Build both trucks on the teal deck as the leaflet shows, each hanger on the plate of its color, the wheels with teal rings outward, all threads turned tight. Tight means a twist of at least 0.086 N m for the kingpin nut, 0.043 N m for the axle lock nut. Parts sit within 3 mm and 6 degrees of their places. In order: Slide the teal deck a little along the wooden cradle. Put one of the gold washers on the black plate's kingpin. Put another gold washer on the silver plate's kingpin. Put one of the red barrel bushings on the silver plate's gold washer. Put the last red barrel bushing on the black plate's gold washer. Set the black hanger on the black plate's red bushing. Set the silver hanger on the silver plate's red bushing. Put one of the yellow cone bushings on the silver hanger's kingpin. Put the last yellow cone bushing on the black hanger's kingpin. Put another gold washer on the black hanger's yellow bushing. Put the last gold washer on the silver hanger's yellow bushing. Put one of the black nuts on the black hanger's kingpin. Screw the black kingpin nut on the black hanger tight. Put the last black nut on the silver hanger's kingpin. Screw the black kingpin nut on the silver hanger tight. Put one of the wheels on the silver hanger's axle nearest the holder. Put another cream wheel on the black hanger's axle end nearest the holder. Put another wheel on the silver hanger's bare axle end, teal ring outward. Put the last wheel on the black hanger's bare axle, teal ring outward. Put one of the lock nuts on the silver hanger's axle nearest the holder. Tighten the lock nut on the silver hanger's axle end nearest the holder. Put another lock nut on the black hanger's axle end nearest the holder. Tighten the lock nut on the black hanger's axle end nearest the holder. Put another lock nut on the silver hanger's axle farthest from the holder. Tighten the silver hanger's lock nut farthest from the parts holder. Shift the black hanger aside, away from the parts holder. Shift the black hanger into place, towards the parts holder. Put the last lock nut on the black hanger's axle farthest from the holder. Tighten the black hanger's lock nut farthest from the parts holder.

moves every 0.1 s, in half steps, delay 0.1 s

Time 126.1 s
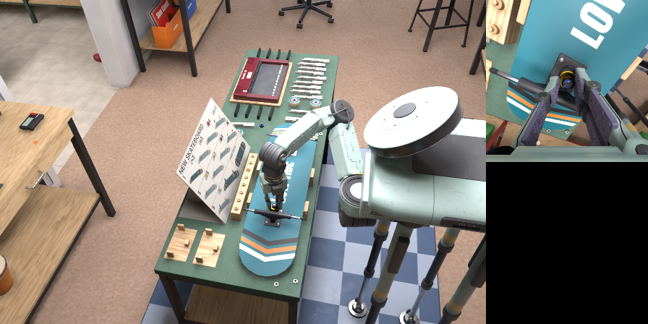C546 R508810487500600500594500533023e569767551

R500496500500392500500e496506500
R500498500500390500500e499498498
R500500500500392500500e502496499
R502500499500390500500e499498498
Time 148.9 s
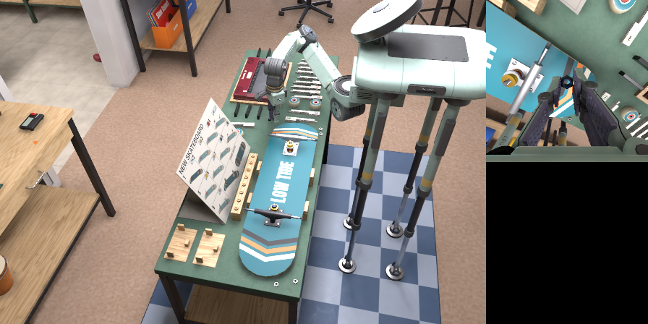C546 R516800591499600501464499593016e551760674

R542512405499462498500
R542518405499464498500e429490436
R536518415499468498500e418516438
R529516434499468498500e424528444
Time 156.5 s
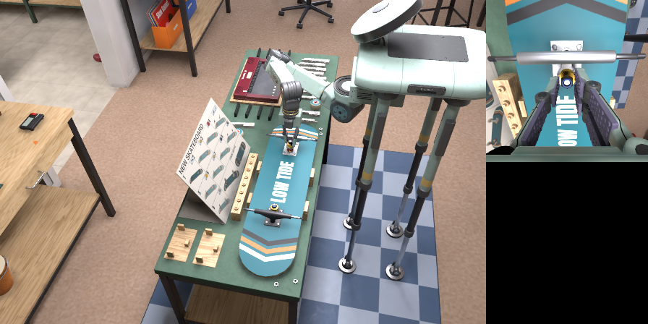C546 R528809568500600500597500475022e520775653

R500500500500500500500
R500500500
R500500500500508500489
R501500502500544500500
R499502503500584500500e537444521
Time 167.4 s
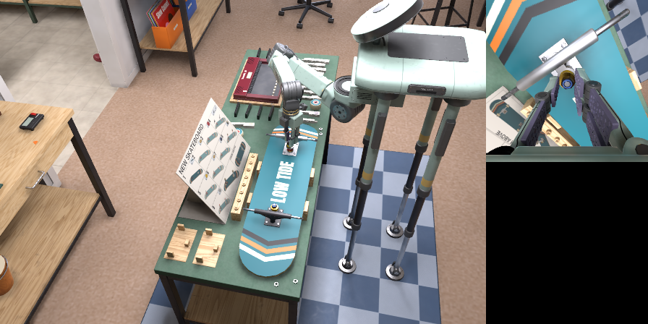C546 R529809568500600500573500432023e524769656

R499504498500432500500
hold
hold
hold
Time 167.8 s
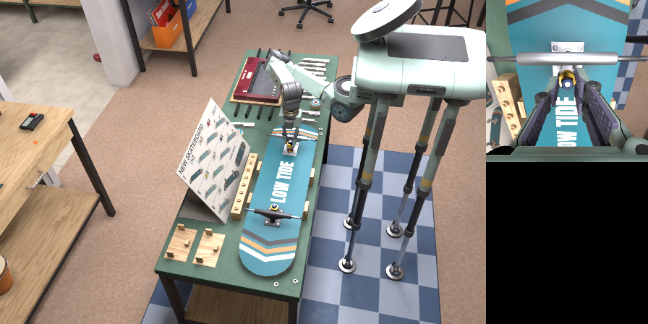C546 R528810568500600500597500475023e520775654

R498500501500544500489
R500498500500586500500e536442520
R501498502500606500500
R501498502500608500500
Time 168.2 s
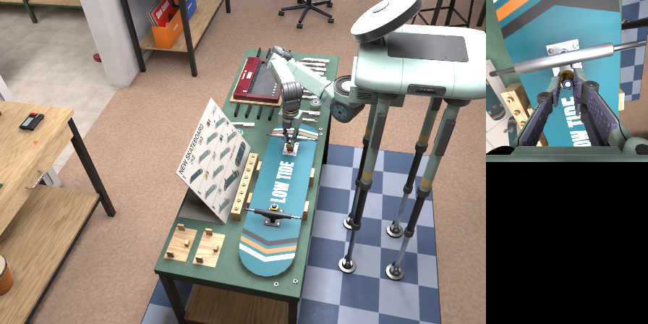C546 R528810568500600500585500448017e523770655

R501498502500608500500e530458510
R500498500500610500494e512484504
R502498499500610500500e506492501
R502498499500610500500e506494501
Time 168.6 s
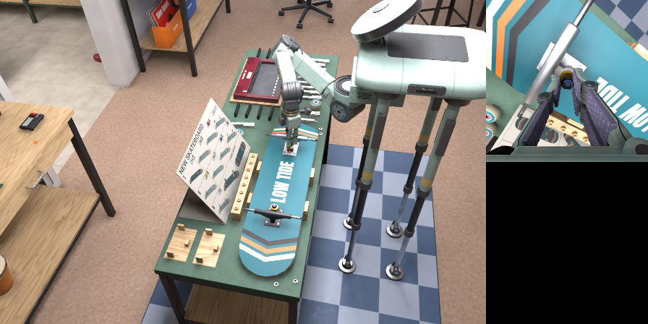C546 R528810568500600501524500403017e530761658

R502498499500608500500e501500502
R500498500500610500500e498504501
R500498500500610500500e501498502
R500498500501608502500e503494501
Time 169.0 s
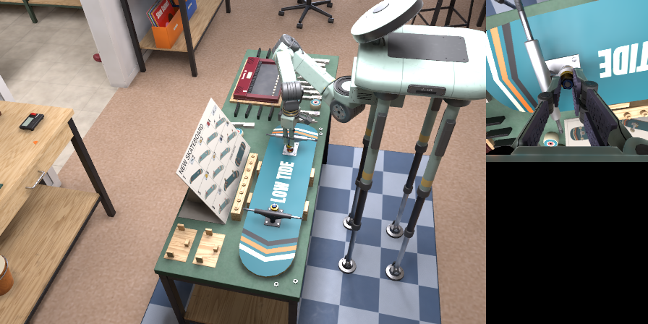C546 R529810568500600501448501415017e530760658

R500498500501610502500e498500501
R500498500500608500500e493510500
R500498500500608500500e494508499
R500498500501596502510e502496499
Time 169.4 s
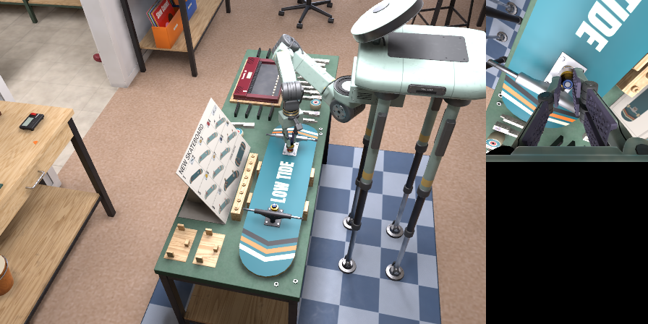C546 R529810568501600500403501476017e530761658

R500498500501524502506
R498496501500442500500
R498498501500400500500
R500498500500392500500e476536492
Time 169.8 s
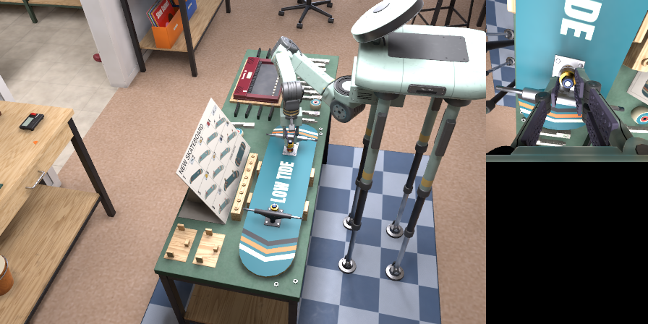C546 R529809568500600500400500495023e527764657

R502496499500392500500e496504498
R500496500500390500500e503494501
R498498501500390500500e500500500
R498500501500390500500e497504499
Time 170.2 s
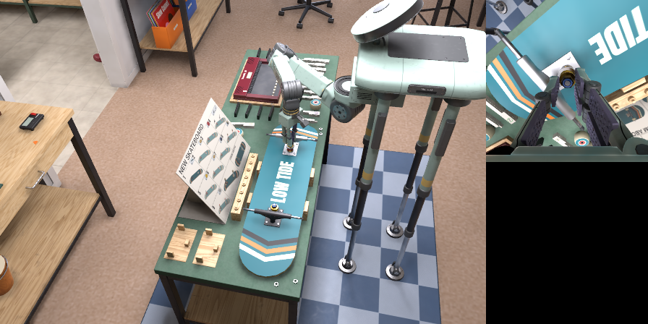C546 R529809568500600500432500426023e524769656

R500500500500390500500e500500500
R500500500500390500500e502496499
R500502500500388500500e500502500
R500502500500388500500e497506499
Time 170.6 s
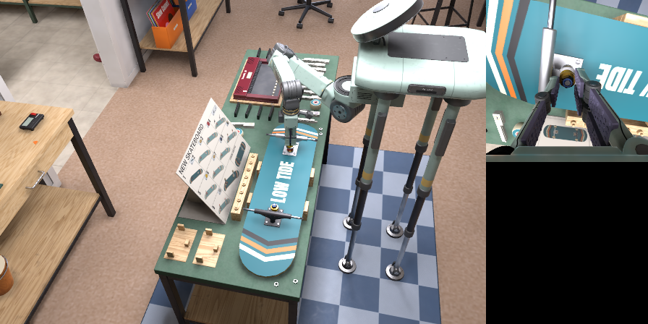C546 R529809568500600500504500400023e524769656

R500504500500390500500e500502500
R500504500500390500500e502496499
R500504500500390500500e494510499
R500502500500396500500
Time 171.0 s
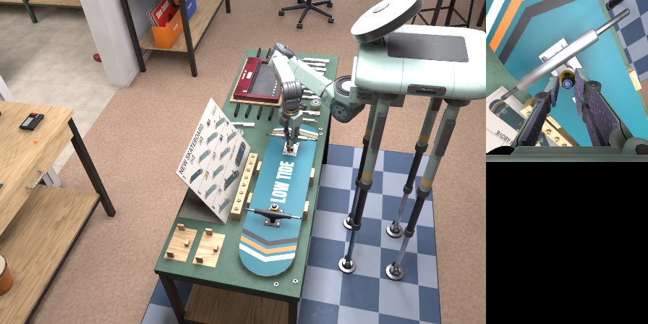C546 R529809568500600500573500432023e524769656

R500502500500434500500
hold
R500500500
hold
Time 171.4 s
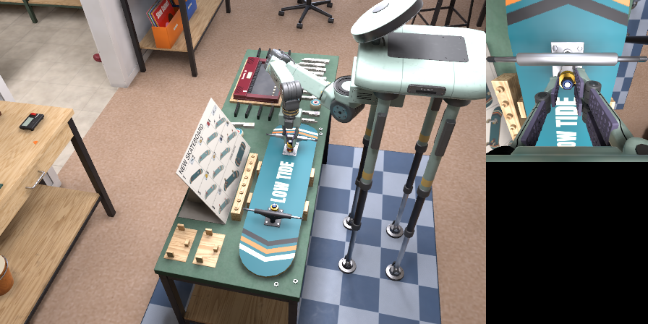C546 R528810568500600500597500476023e521775654

R500500500500508500489
R500500500500544500500e519468507
R500500500501584502500
R500500500501604502500
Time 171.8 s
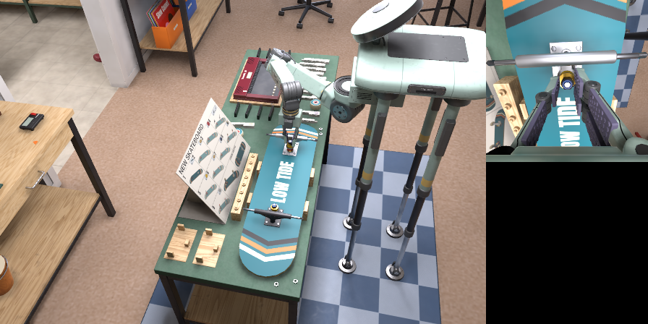C546 R528810568500600500593500464019e522773655

R502500499500608500500e548428512
R500500500500610500500e530456507
R500500500500610500500e506492501
R500500500500610500500e494508499
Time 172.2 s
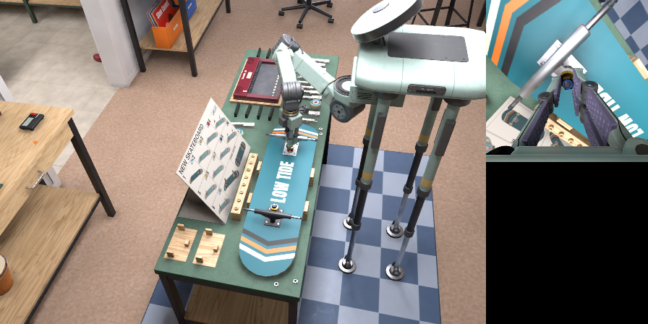C546 R529810568500600501543501410017e530760657

R500500500498610501500e500502500
R499500498499612503500e503496501
R499500498501612502500e497500499
R499500498500612500500e499500498
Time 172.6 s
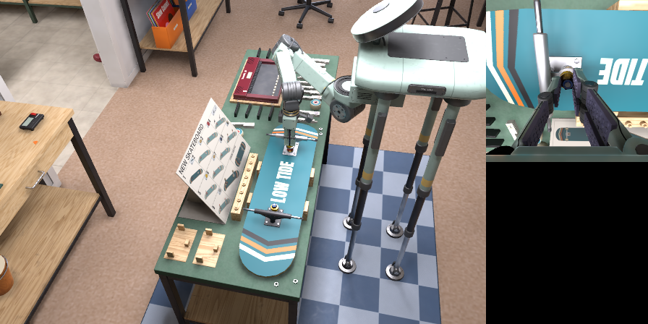C546 R529810568500600501467501406017e530760657

R499500498498608501500e503498501
R499500498499610503500e504496502
R499500498499610503500e500500500
R500500500500610500500e498502501
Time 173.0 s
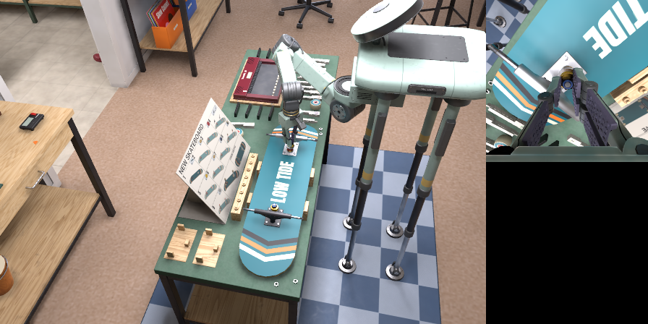C546 R529810568500600501410500457017e530760657

R500500500500596500510e501498502
R500498500500524500506
R500496500500444500500
R498496501500400500500
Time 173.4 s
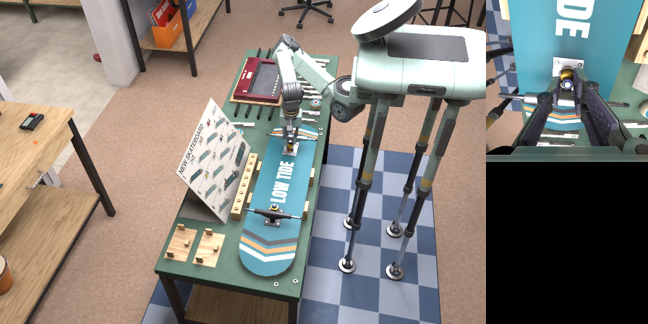C546 R529810568500600501401500511021e529761657

R498498501500390500500e472542489
R500498500500388500500e490514495
R500496500500392500500e498502497
R500498500500392500500e499502498
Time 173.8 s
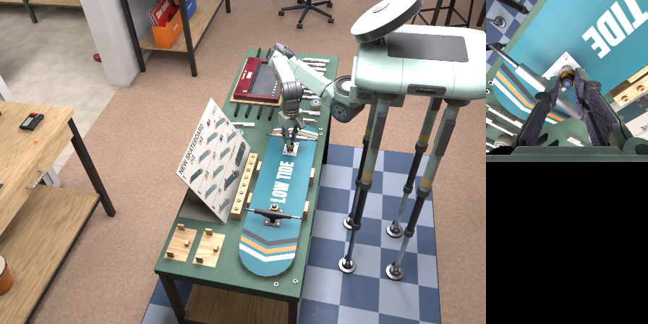C546 R529809568500600500420500440023e524769656

R498500501502392499500e500498500
R500500500502392499500e502494503
R500500500500392500500e500500500
R500502500500392500500e497506499
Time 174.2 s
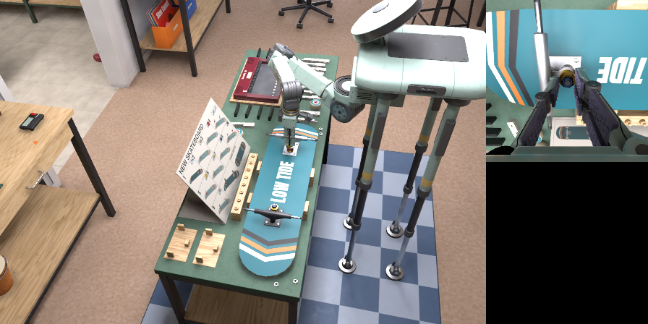C546 R529809568500600501486501401023e524769655

R500502500500390500500e500500500
R500504500500392500500e503498501
R500504500500390500500e494510499
R498504501502390499500e493510497
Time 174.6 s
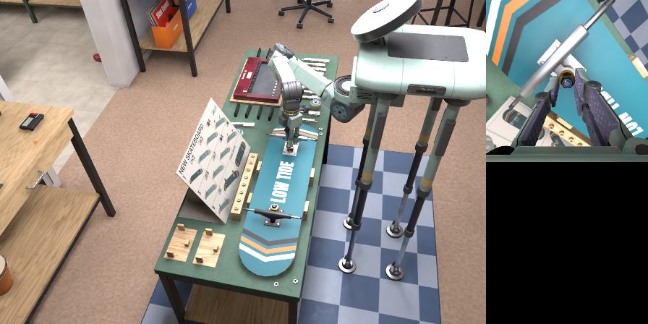C546 R529809568500600500559501419023e524769656

R499502498502396499500e487518494
R500502500500434500500
R500500500500472500500
R500500500
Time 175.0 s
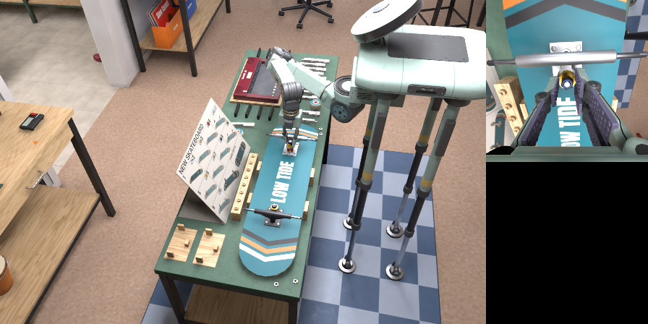C546 R528810568500600501596500473023e522773655

hold
R500500500500508500489
R500500500499544498500
R502500499497584499500e535450518
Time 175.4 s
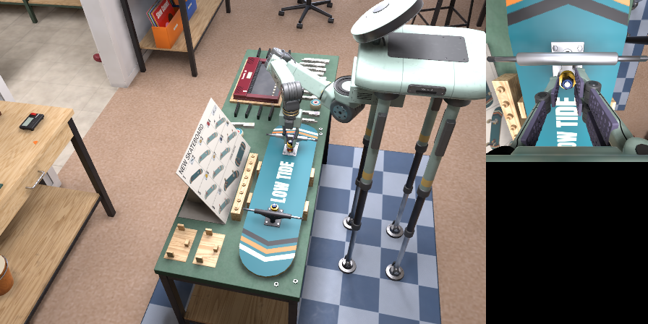C546 R528810568500600501597501474022e521773654

R500500500498606501500
R499500498500610500500
R499500498500608500494e527462505
R499500498500610500500e507490500
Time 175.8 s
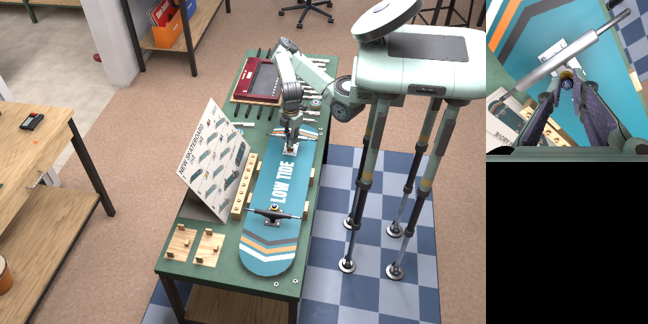C546 R529810568500600500559500419017e529762658

R499500498500610500500e497502499
R500500500500612500500e500500500
R500500500500610500500e497504499
R500500500501610502500e496506500
